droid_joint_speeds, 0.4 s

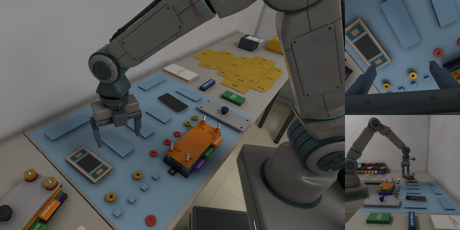R joints -2 28 -9 103 6 50 48, 557 -41 113, 0 0 -100, -84 -54 0, 98. Torso joints 470. Base. Camera 412 360 543, 0 -77 -63, -99 -7 9

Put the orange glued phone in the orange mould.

[0.07, 0.51, 0.25, -0.71, -0.13, 0.18, -0.71, 0.11, 0.000, 0.000, 0.000, 0.000]
